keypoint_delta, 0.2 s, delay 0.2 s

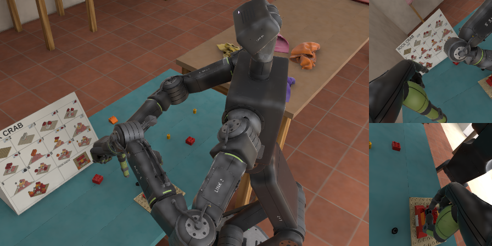R -91 1062 944, 0 100 1, 96 0 28, 5, tips 16 30 106, 19 56 108, 6 45 62, -10 43 56, -22 42 51. L -188 829 763, 0 100 0, 76 0 -65, 72, tips 15 12 123, 15 -105 124, 6 -44 74, -10 -40 66, -22 -40 59. Base. Camera 1164, 2 65 76, 100 -4 0

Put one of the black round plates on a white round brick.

R528499443508500512498500486t500502498i501493497m500500500r500500500l500500500 L500500500496500503503500498t500500500i500500501m500500500r500500500l500500500 B500500500
